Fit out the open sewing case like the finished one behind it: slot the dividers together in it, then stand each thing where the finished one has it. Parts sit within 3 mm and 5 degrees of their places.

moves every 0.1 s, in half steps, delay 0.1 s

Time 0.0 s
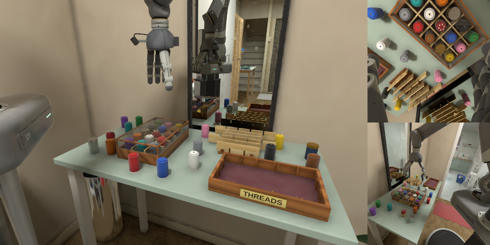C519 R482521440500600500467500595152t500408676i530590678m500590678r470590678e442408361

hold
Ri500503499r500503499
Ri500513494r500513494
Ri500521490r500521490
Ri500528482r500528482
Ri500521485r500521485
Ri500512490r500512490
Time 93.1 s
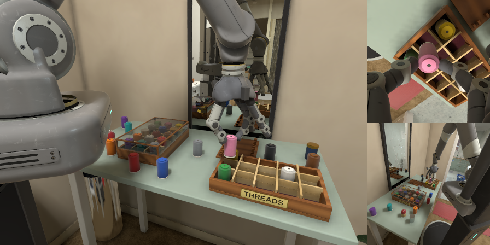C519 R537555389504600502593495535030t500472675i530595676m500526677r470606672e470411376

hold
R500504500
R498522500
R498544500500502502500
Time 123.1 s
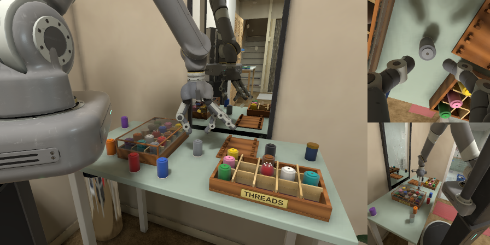C519 R515563426504600500600496501045t500465676i530623658m500533678r470622659e457418393

hold
R500524500
R498548500
R500552500
R500540500t500505500i500501499m500496500r500503497
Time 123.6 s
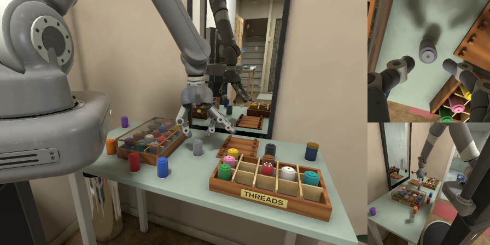C519 R515570426504600500600496501045t500465676i530623658m500533678r470622659e461422397

R499522498t500506500m500495500
R500510500
R500502500t500505500i500502498m500495500
Rm500495500
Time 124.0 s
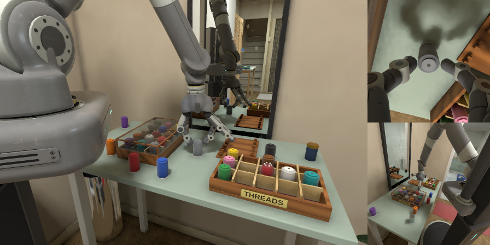C519 R515574426504600500600496501035t500470676i530622659m500529678r470621660e462424398

Rt500506498i500501499m500492498r500503498
Rt500513496i500498502m500482494r500499501
R500494500t500516494i500494505m500477491r500495504
R502468499t500514495i500491507m500480493r500492506
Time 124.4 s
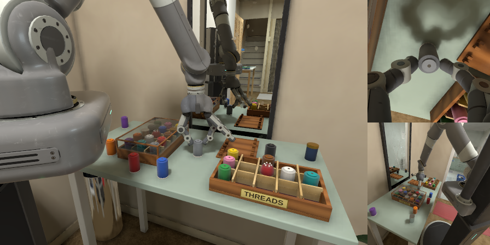C519 R515574426504600500600496501031t500472676i530621661m500526678r470622660e462423398

R507440496i500491507m500480493r500492506
R520422486t500513496i500494505r500492506
R539418477i500497502m500481494r500492505
R562436464i500498501r500492505
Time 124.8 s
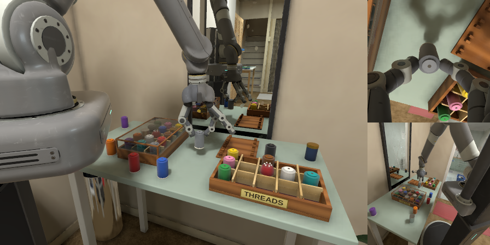C519 R518560424505600501600495501030t500473675i530610669m500526677r470612667e459415390

R580462452i500497502r500492505
R587484447i500497502r500492505
R590496446t500512497i500496502r500493504e550514498
R590504446
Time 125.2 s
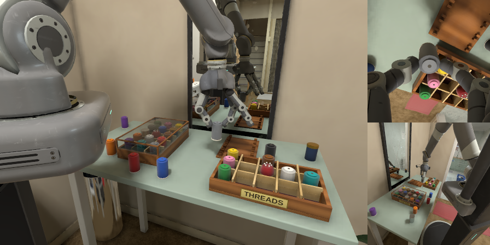C519 R535553413504600500600496501030t500473675i530607671m500527678r470603673e468416386

R590504446
R590504444i500496502m500482494r500498501
R590502444t500511497i500495502m500483495
R589502448m500484495
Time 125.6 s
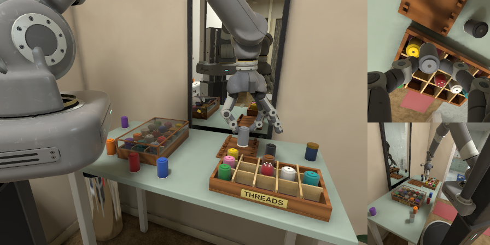C519 R558554400504600500600496501030t500473676i530601673m500526678r470599675e481420384

R589504448t500510497i500496502
R590504446i500495502m500485496r500499500
R590502444
R585502447t500509497m500486496r500499500
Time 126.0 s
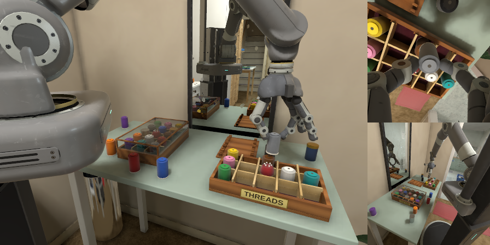C519 R578555388504600500600496501030t500473676i530596676m500527678r470597676e495427380

R580502452r500498501
R563502462
R542502473t500508497m500487496r500498501
R519500488
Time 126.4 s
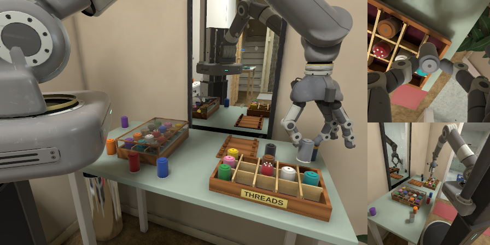C519 R591555380504600500600496501030t500473676i530594676m500527678r470596676e505434376

R505498497
Rt500509497m500486495
R500500500t500510497m500484495
R500504500
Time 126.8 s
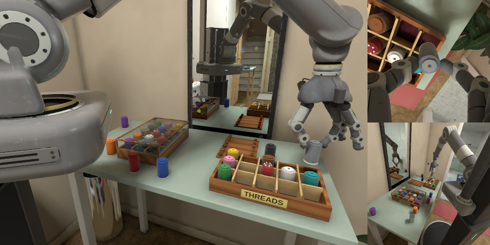C519 R592555379504600500600496501030t500473676i530594676m500527678r470595676e505434376

R498522500500500498500t500511497m500483495
R498542501499500496500e505518514
R498558501e513528515
R498564501e520532511
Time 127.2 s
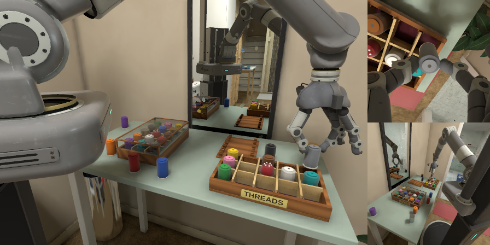C519 R592562379506600500600494501030t500473676i530594676m500527678r470595676e507438378

R500552498
R500536498t500508498m500488497
R498518500t500503499m500496499
R498508500t500499500m500501500
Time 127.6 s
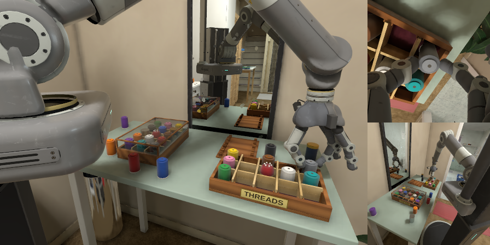C519 R592572379506600500600494501031t500473676i530594676m500527678r470595676e510442378

Rt500498500m500502500
Rt500496500m500503500
Rt500495500m500504500
Rt500493500i500514493m500505500r500514492
Rt500493500i500520489m500503500r500522487
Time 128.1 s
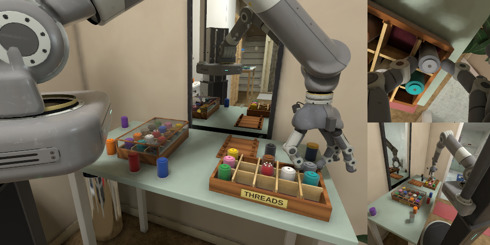C519 R592572379506600500600494501039t500469676i530595676m500531678r470595676e510442378

Rt500494500i500522487m500501500r500523486
R499478506t500497500i500516489r500517488
R495446513t500500501i500512491r500510492
R488438532500508500500t500501500r500505495
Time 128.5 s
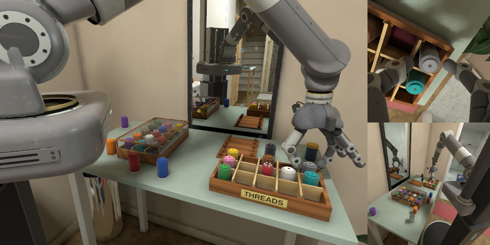C519 R592569380506600500600494501047t500463676i530618663m500533678r470620661e507439378

R481454553500520502500i500505496r500505496
R475478576500528502500t500501500r500505496
R471496592500534502500
R466508597500536502500r500503497
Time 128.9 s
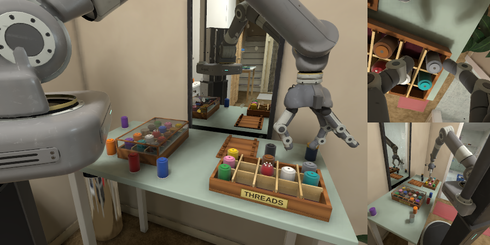C519 R586561396505600499598495481045t500464676i530624658m500533678r470624658e500438387

R465512599501534502500i500501499
R471508584502528500500e470524548
R479506559500520500500
R488504532500510500500i500502498
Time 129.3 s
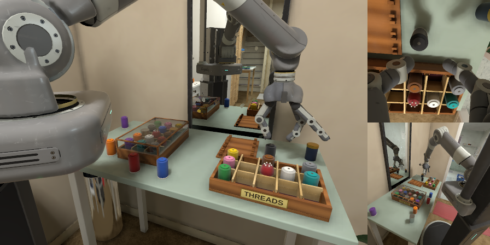C519 R580563412504600498592495462045t500464676i530623658m500533678r470624657e494443398

hold
R500500500
hold
hold
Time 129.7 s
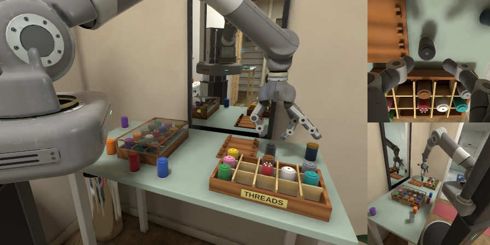C519 R579563415504600498591495459045t500465676i530623659m500533678r470625657e493444398

R500516500
R500540500
R500550502
R500544502t500502500i500502498m500498500
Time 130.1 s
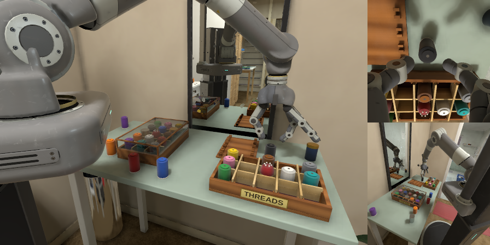C519 R579569415504600498591496459045t500465676i530623659m500533678r470625657e495447399

R498528500t500505500m500495500
R499512498t500505500m500495500
R500504498t500505500m500495500
Rt500505500m500495500
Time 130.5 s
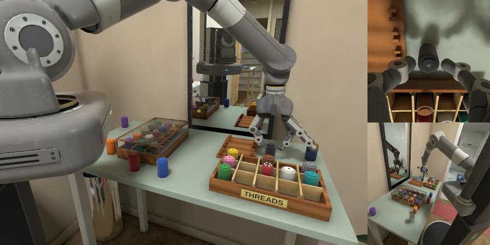C519 R579574415504600498591495459037t500468676i530622659m500529678r470625657e496449400

Rt500505499i500502498m500493498r500499501
Rt500512496i500499501m500481494r500494505
Rt500517494i500495504m500473490r500493506
R498480500t500515494i500492506m500477491r500492506
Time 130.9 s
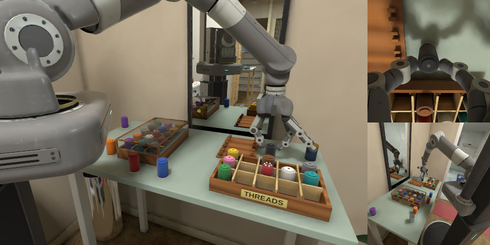C519 R579574415504600498591495459031t500471676i530620661m500525678r470620660e496449400

R497450497t500515495i500491507m500478492r500492506
R491426487t500514496i500492506m500479493r500492506
R480418474t500513496i500492505m500480493r500492505
R470432464500508502500i500494504r500492505
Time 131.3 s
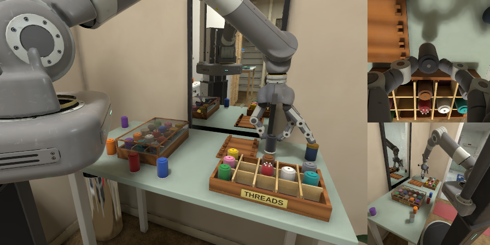C519 R577560412505600498591495459030t500472675i530610669m500525678r470611667e491439396

R465454456500518502500i500495503m500481493r500492505
R459476449500526502500i500494503r500492505
R453488441500532500500i500496502r500492505e464466495
R446496433500532500500t500512497i500496502m500481494r500492504
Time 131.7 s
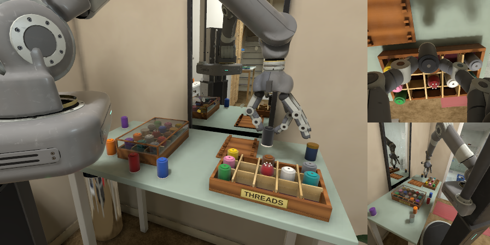C519 R568553401504600498582496443030t500472675i530603673m500526678r470602673e483429393

R442502426498530501500i500495502
R439506423498530501500
R439504423500530502500i500495502m500482494r500497501
R440504425500530502500i500496502m500483494
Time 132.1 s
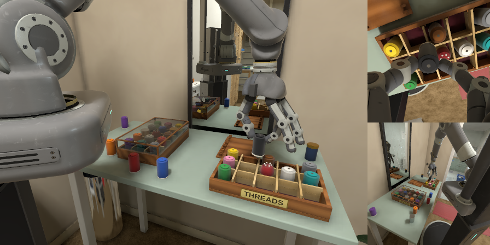C519 R554554385503600497566496425031t500472676i530598675m500526678r470596676e476422389

R443504428498528500500t500511497
R454504443498522500500m500484495
R467502459500516502500
R483502477500510502500
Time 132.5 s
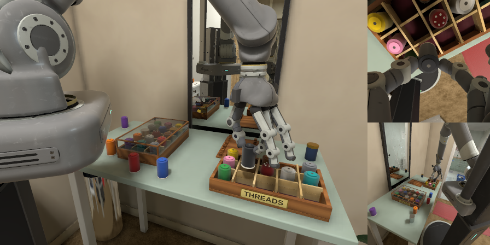C519 R544555372503600497552496415031t500472676i530595676m500526678r470595676e472417385

Rt500510497
hold
hold
R500522500
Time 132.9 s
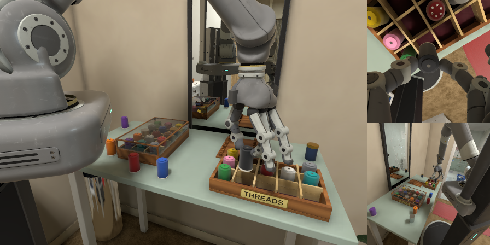C519 R543555371502600496551496414031t500471676i530595676m500526678r470595676e472417385

R498546501498500500500
R498562501
R500562500
R500550498
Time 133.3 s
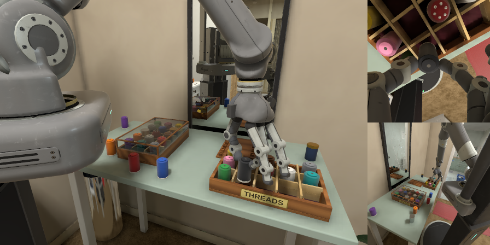C519 R543567371502600495551495414031t500471676i530595676m500526678r470595676e479423389

R500534500t500508498m500489497
R500518500t500503499m500496499
R500508500t500499500m500501500
Rt500498500m500502500
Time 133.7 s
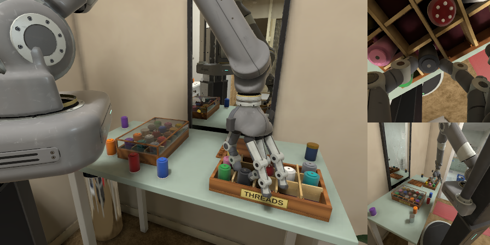C519 R543572371503600496551495414033t500471676i530595676m500527678r470595676e482425389

Rt500496500m500503500
Rt500495500m500504500
Rt500494500i500515492m500505500r500514493
Ri500519489r500517491
Rt500496500i500519489r500517490
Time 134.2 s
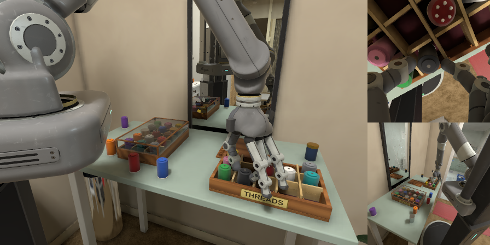C519 R543572371503600496551495414042t500466676i530601673m500532678r470601673e483425389

R498486501t500497500i500516489r500516489
R495456503i500512490r500514490e466478496
R480438507500498500500t500501500i500508493r500511492e446466493
R446444518500494502500i500505495r500506495
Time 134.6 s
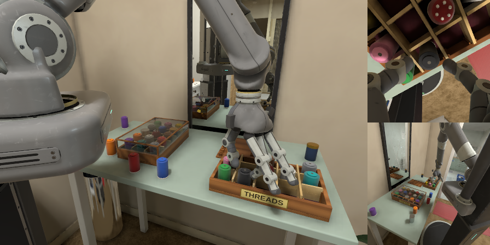C519 R542566371503600496551495414047t500463676i530620661m500533678r470621660e476421388

R420464525497492505500
R406486532497492505500r500501499
R401502535497492505500r500502498
R399508535497492505500
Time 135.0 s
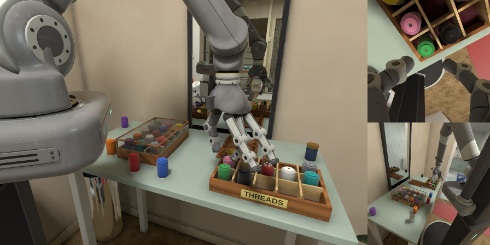C519 R525560378501600495556495417046t500464676i530624657m500533678r470623659e460414386

R399508533497492505500
R401508533497492505500r500503497
R401508533499492506500
R406506532499492506500
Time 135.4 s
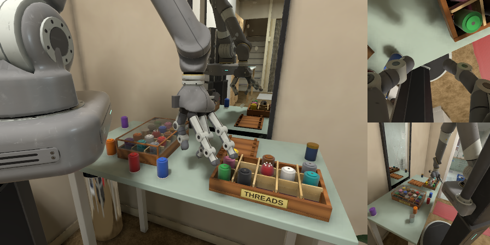C519 R502562385498600492561495421046t500464676i530624657m500533678r470622659e447411385

R417504529499492506500
R437504522497494503500
R462504513
R484502506
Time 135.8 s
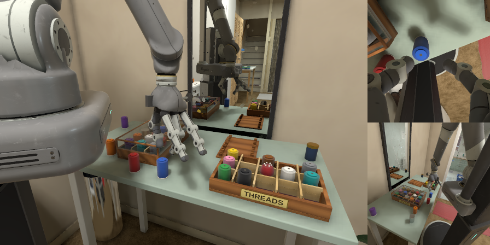C519 R486563391496599490565495424046t500464676i530624657m500533678r470622659e438410384

R498500501501500502500
hold
hold
R500524500
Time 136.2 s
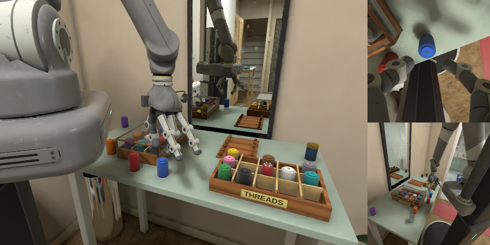C519 R485563391496599490565496424046t500464676i530624657m500533678r470622659e439409384

R500548500e521530546
R500550500
R500538500t500504500m500495500r500503498
R499522498t500505500
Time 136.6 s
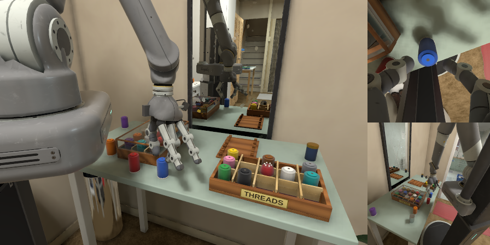C519 R485573391495599490565495424045t500465676i530624657m500533678r470622659e444416393

R500510498m500494500
Rt500505500m500494500
Rt500505500
Rt500504499m500494498
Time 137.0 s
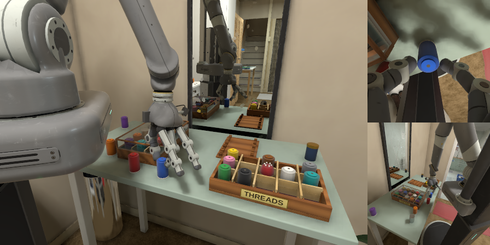C519 R485574391495599490565496424034t500469676i530624657m500527678r470624657e445416394

Rt500511497i500497503m500482494r500494505
R500494500t500516494i500493505m500474489r500493506
R500468500t500514495i500493506m500477491r500493506
R502438500t500514495i500492506m500479492r500492506
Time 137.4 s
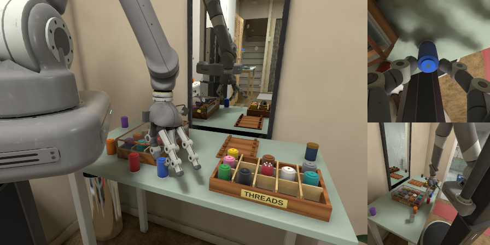C519 R485571391495599490565496424030t500471675i530619661m500524677r470619662e443414391

R509414498t500513496i500492506m500480493r500492506
R523408498i500492505r500492506
R555432493498508501500i500492505r500492505
R587464491498516501500i500492505m500481493r500492505
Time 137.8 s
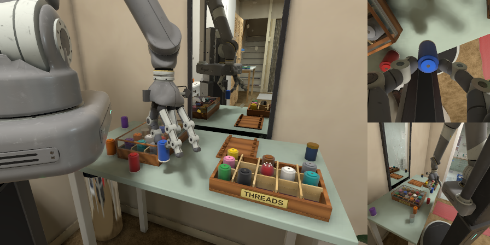C519 R488555391495600491564496424030t500471675i530611667m500525678r470611668e438406378

R605488491498518500500i500493504m500481494r500492505
R608502488500516500500i500493504r500492505
R607506485500516500500i500493504r500493504
R606506487500516500500
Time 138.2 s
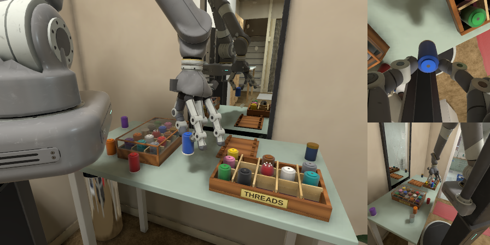C519 R511552388493599491554496416030t500471675i530603672m500525678r470602674e451412387

R606506487500516498500t500512497i500495503m500482494e567542539
R606506487500516498500i500494503r500498500
R602506488500516498500t500511497r500498500
R596506489500514498500m500483494r500498501
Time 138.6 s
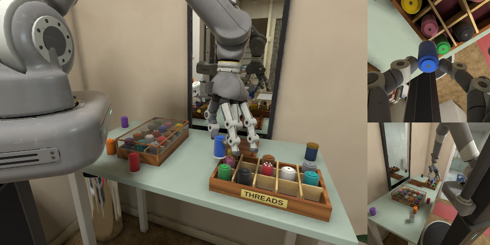C519 R537554385492599492541496409030t500471676i530596676m500525678r470597675e467422394

R575504490500512498500r500498501
R551502492500508498500t500510497m500484495
R525500498
hold
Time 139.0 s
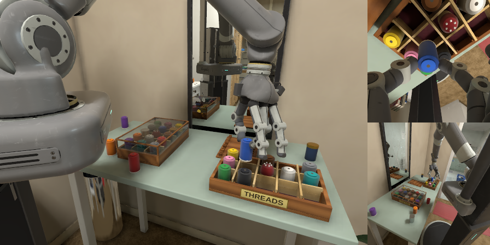C519 R549555383492599492536496407030t500471676i530594676m500525678r470595676e476427396

hold
hold
R500522500
R500546500
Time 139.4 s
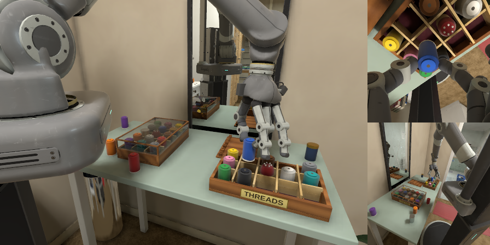C519 R549555384492599493536496407030t500471676i530594676m500525678r470595676e477428396

R500562500
R500562500
R498550500
R498534500500500500500t500507498m500489497
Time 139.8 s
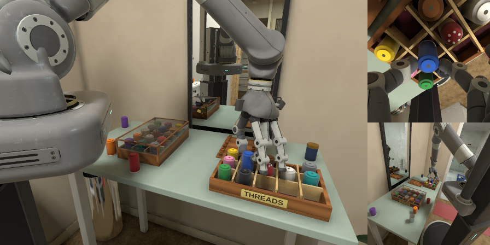C519 R549568384492599492536496407030t500471676i530594676m500525678r470595676e482435399

R500518500t500502499m500496499
R500508500t500499500m500501500
Rt500498500m500502500
Rt500497500m500503500
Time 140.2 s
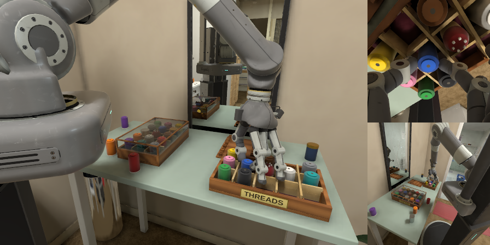C519 R549572384492599492536496407033t500470676i530594676m500526678r470595676e483436400

Rt500496500m500504500
Rt500494500i500514493m500506500r500514492
Rt500497500i500517491r500519489
Ri500521488m500503500r500520488
Ri500518488r500518488e504496493
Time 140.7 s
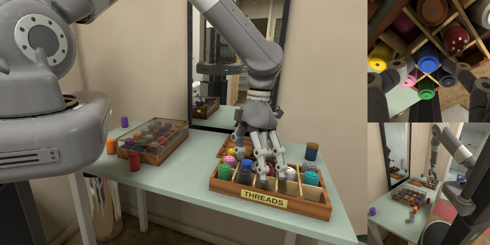C519 R549572384492599492536496407044t500465676i530607670m500533678r470608669e483436400

Ri500513490e514484477
R500500498i500508493r500508493e522476462
Re523474456
Ri500503497r500502498e523476456
